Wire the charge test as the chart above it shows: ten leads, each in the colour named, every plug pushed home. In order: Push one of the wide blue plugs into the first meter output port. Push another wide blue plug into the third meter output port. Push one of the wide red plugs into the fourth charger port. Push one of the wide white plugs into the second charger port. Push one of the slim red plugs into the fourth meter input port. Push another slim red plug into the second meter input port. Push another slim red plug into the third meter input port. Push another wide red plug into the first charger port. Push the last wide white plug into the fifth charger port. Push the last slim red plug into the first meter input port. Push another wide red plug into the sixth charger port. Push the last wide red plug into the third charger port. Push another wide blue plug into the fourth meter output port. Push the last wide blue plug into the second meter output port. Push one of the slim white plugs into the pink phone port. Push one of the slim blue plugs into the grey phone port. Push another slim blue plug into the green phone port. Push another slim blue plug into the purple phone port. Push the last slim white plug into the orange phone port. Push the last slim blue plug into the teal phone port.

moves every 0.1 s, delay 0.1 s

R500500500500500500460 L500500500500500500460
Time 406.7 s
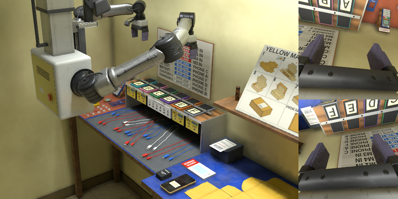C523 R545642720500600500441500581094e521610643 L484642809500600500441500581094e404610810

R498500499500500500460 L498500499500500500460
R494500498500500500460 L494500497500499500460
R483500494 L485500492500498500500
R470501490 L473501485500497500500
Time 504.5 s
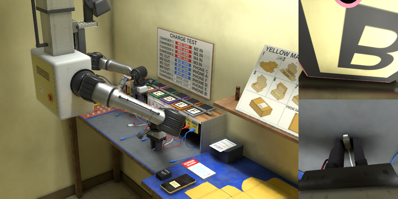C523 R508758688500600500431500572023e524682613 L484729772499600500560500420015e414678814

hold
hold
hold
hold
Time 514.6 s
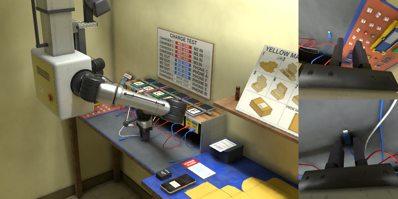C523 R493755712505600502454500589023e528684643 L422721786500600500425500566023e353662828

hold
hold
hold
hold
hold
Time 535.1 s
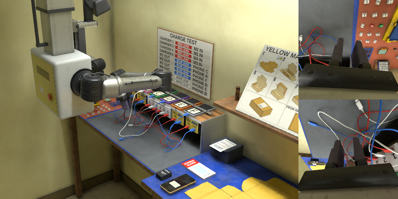C523 R467727746528595490532501595023e513667696 L423721785499600500456500590023e356657828

R503541516500476497500
R505528510501488499500
R504515505501496500500
R503506502
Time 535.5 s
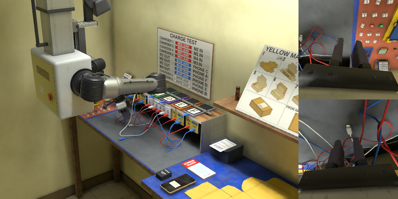C523 R468745754534594502492501600023e508673701 L423721785500600500456500590023e356657828

hold
hold
hold
hold
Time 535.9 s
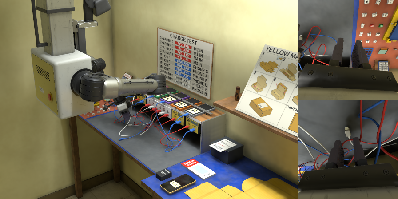C523 R468746754534594502492500600023e508674701 L423721785500600500456500590023e356657828

hold
hold
R502502500
R504504500
R507510500500499500500
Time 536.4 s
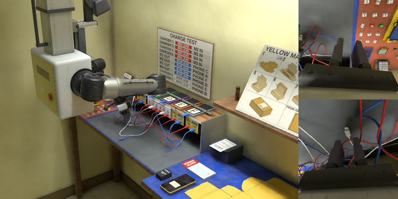C523 R469747754534594502492500600023e508674700 L423721785500600500456500590023e356657828

R510515500
R510518500
R508518501
R505513501
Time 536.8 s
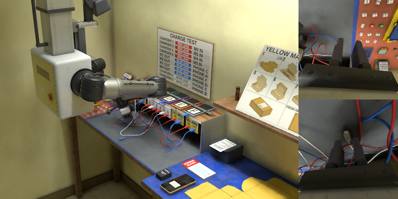C523 R473753754534594503491500600023e508676699 L423721785500600500456500590023e356657828

R502507500
R501503500
hold
hold
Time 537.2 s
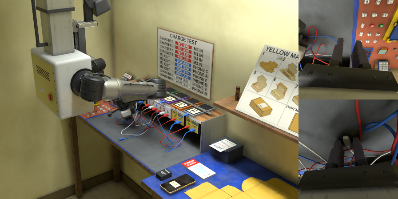C523 R474756754534594503491500600023e508678699 L423721785500600500456500590023e356657828

hold
R500500500500500500477
hold
hold
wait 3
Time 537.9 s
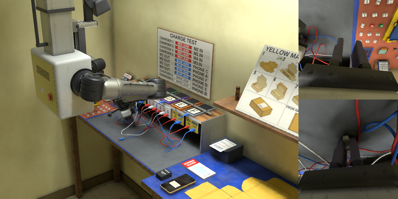C523 R474756754534594503491500600011e508678699 L423721785500600500456500590023e356657828

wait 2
R498498499
R496493497
R491482491500502500500
R486466484500507500500
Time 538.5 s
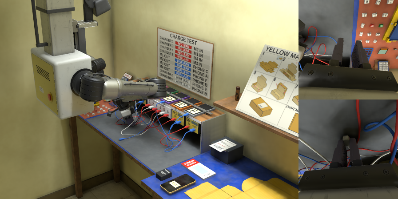C523 R473755754534594503491500600010e508678699 L423721785500600500456500590023e356657828

R490453475500518500500
R504446467500533500500
R519443458499546500500e525477470
R530442450499553500500e530461459
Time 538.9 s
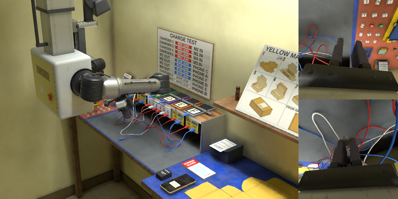C523 R470736744534594494519499598010e514670694 L423721785500600500456500590023e356657828

R538444446499556500500e531454447
R544448447499558500500e528450435
R550461451499558500500e522464428
R555476457499557500500e516484426
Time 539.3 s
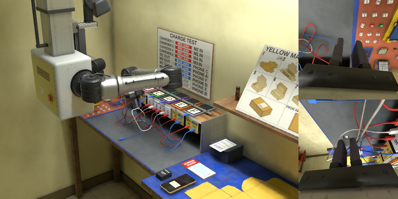C523 R486712722518594472585499553010e527652672 L423721785500600500456500590023e356658828

R556490465499557501500e510499431
R555498474500558500500e504502445
R546505486499555500500
R533508497500550500500
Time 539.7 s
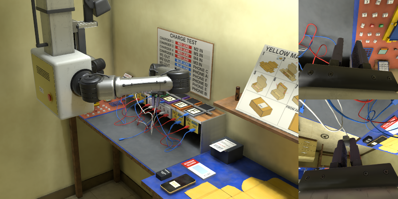C523 R510706706489594468595500468010e532648643 L423721785500600500456500590023e356658828

R520508502500538500500
R510505503500522500500
R504503503500511499500
L500500500
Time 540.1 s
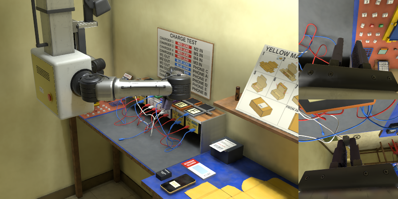C523 R520709706472594479561500421010e532652635 L423721785500600500456500590023e356657828

hold
hold
R503501502
R507502505
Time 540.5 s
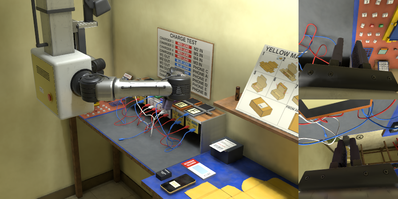C523 R520709707473594479560500420010e532652635 L423721785500600500456500590023e356658828

R510503508
R511503509
R511502508
R510501506
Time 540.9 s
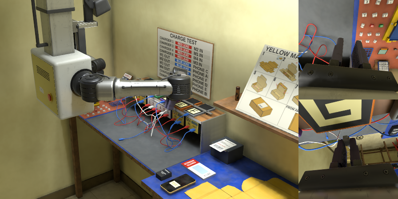C523 R525710710472594479560500420010e532652639 L423721785500600500456500590023e356658828

R507501505
R505500505
R505500504
R506500503
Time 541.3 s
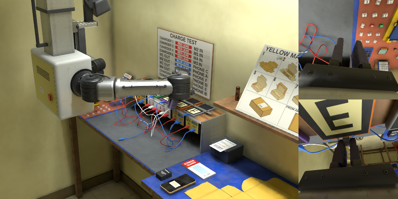C523 R528710712473594479560500420010e532653641 L423721785500600500456500590023e356658828

R506499504
R507499505
R508498505
R508498505
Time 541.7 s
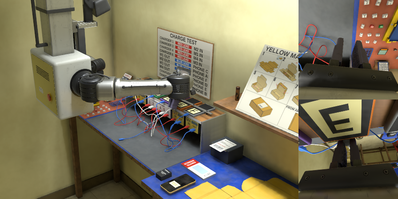C523 R529710713472593479560500420010e532653643 L422721785499600500456500590023e356658828

hold
R504498503
R502499501
R500500500
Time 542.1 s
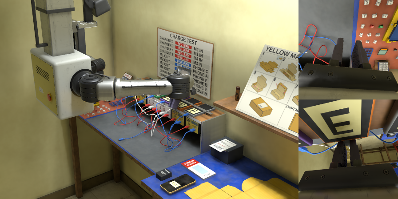C523 R529710713472594479560500420010e532653644 L423721785499600500456500590023e356658828

R499500499
hold
hold
R499500500500500501514
hold
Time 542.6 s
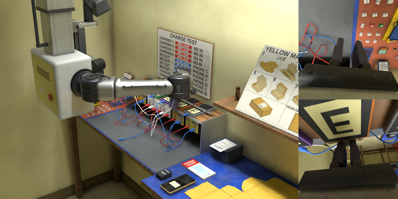C523 R529710713473594480560500420010e532653643 L423721785500600500456500590023e356658828

hold
hold
hold
hold
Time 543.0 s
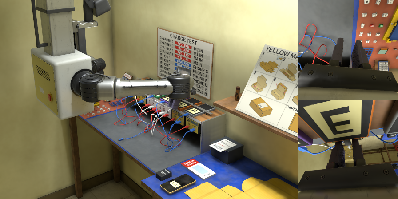C523 R529710713472594480560500420024e532653643 L423721785500600500456500590023e356657828

R500499500 L500500499
R500494500 L499500496
R500487499e500491500 L499500490
R498478497e499485495 L505500479
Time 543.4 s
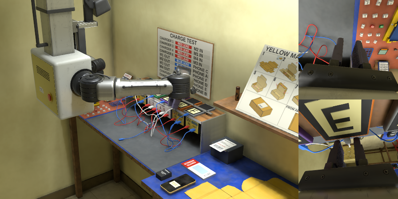C523 R529709713472594480560500420024e532653643 L423721784500600500455500590023e356658828

R494473494500500499500 L513500467e541504502
R485480486501500497500 L522500454e562505500
R475490479503500496500 L528500445e579507493
R470499471505500494500 L525502437e586511484
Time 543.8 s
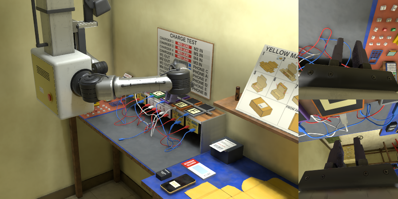C523 R524700709475595481560500420024e532646638 L430721768499600500455499590023e373659829

R468500468507500491500 L522503433e586514475
R468501466507500491500 L527509437e581519465
R469500466507500491500 L535517443e572521459
R470500468507500491500 L539525445
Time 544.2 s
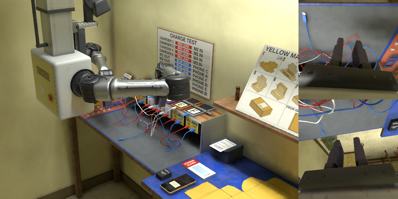C523 R509700693490599492560500420024e528645617 L444725737499600501455499590023e419668814

R471501471506501492500 L538530447
R477501478505500494500 L534533453
R486500487503500496500 L528533462
R494500495 L519530476
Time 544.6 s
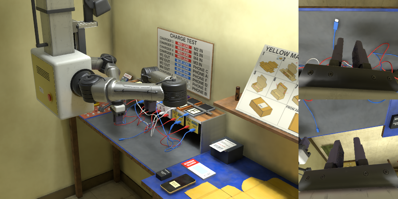C523 R499700683499600500560500420024e525646607 L458737718499600500456499590023e435677798

R498500499 L512525487
L505517496500501499500
L502509500
hold
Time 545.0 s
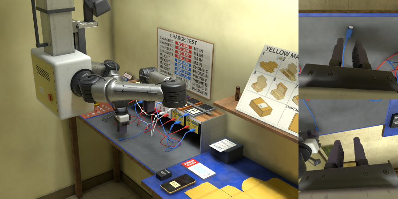C523 R499700683500600500559500419024e525646606 L462746713500600501456499590023e440684789

hold
hold
L500502500500501500500
L501505501500503500500
L502512501499505500500
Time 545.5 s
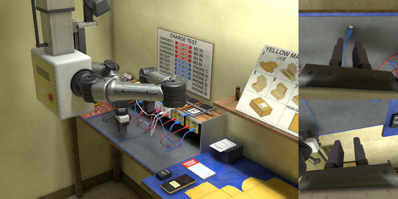C523 R499700683500600500559500420024e525646606 L462747713500600500457500590023e440685789

L502518501499506500500
L501521500500504500500
L501519500
L500513500
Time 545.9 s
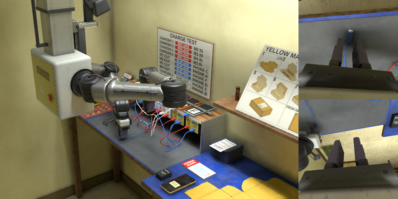C523 R499700683500600500559500420024e525646606 L463754713500600500463500593023e439688789

L500507500
hold
hold
L500500500
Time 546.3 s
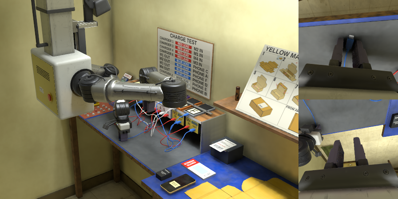C523 R499700683500600500559500420024e525646606 L463758713500600500463500593023e438690788

hold
L500500500500500500477
hold
hold
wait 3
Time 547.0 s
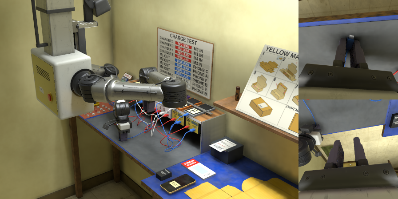C523 R499700683500600500559500420024e525646606 L463758713500600500463500593012e438690788

hold
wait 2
L500496500
L500489501
L499473502500496500500
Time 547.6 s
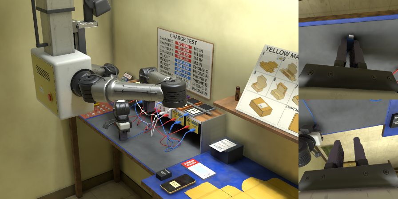C523 R499700683500600500559500420024e525646606 L463757713500600500463500593011e438689788

L497458504500489500500
L493449510500475500500
L487445518500461501500
L481443526500451501500
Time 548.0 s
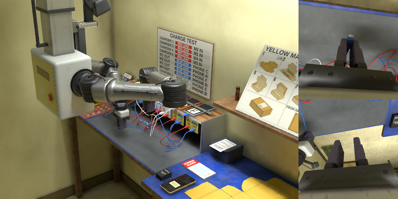C523 R499700683500600500559500420024e525646606 L461738716501600500439501580011e438682793

L478444531500446500500
L476448534500444501500
L475455535500443501500
L479470538500443501500e464484530
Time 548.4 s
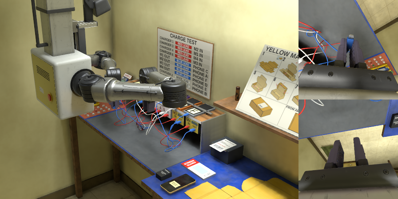C523 R499700683500600500559500420024e525646606 L451714730501600499401501511011e428674806

L484485542500444501500
L494495549500444501500
L503499556500444501500
L511500560501444500500
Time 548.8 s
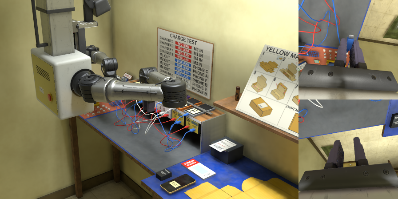C523 R499700683500600500559500420024e525646606 L446708749500600500427500432011e409669819

L515500561501444500500
L519502559500444500500e467495510
L522503554500445500500
L523506542501449500500
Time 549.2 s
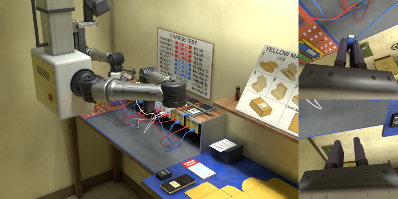C523 R499700683500600500559500420024e525646606 L453708776500600499503499400011e390668826

L521508529501455500500
L515507516501469500500
L509504507501484500500
L504502502500494499500
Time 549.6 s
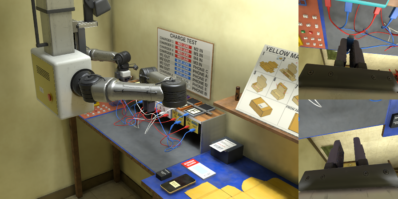C523 R499700683500600500559500420024e525646606 L460711787499600500557500418011e388670826

hold
hold
L503501502
L507503504
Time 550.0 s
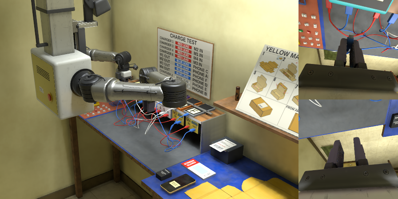C523 R499700683500600500559500420024e525646606 L461711787500600500560500420011e389670826

L510503507
L512503508
L512502508
L510501507501500500500
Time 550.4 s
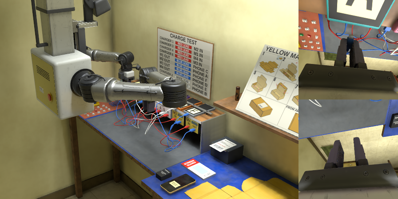C523 R499700683500600500559500420024e525646606 L465713790500600500560500420011e391670825

L507500506
L506500504
L505500504
L505500504
